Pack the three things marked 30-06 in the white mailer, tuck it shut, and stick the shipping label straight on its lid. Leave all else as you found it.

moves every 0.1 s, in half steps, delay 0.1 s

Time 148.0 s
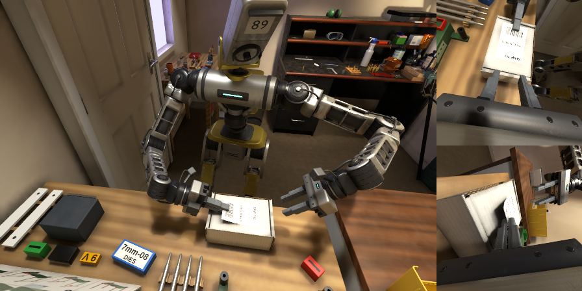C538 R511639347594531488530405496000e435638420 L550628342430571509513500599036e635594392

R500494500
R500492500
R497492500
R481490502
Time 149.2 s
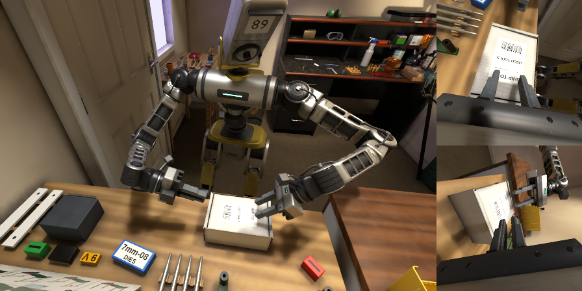C538 R489626350594531488530405496010e423631424 L529638345430571509513500599036e626602382

R464474505 L494530499
R482486503 L502518499
R493496500500500500540
hold
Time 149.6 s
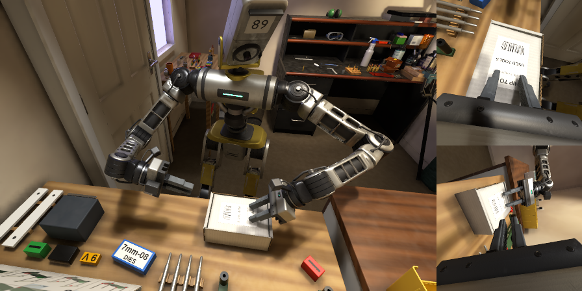C538 R483621351594531488531405496010e420629424 L528641345429570508513501599036e626603382

L501512502
hold
L501510502
L501498502
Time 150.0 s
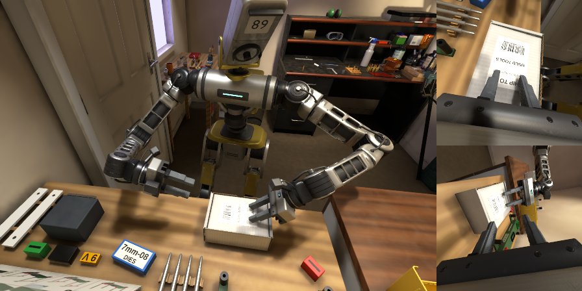C538 R483621351594531488531405496050e420629424 L528641345429570508513501599036e626603382

L494488502
L464486505
L436494509
L449512506
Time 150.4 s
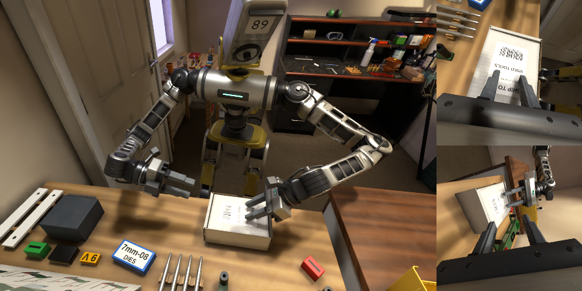C538 R483621351594531488531405496050e420629424 L521639346430571509513500599036e621605378

L481522502
L500518500
hold
hold
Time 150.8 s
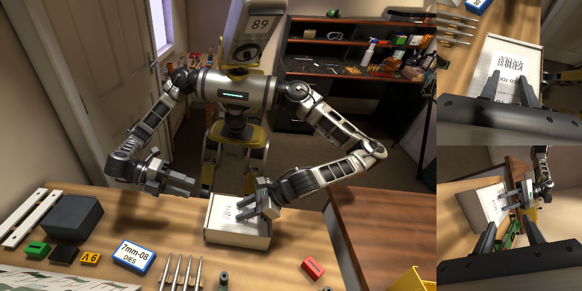C538 R483621351594531488531405497050e420629424 L518641346429570508513501599036e619606377

L503510500
L503500500
L497488502
L466486506
L436494509
